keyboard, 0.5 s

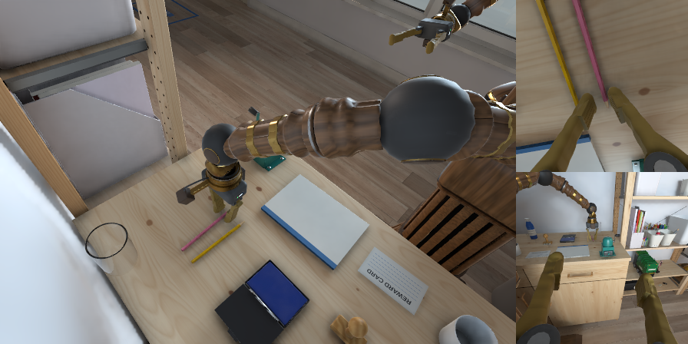R 456 368 800, -80 14 -58, -54 25 80, 100. L -31 569 356, 0 100 0, -73 0 68, 19. Camera 596, 6 77 64, 100 -8 0

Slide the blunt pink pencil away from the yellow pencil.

L> f3
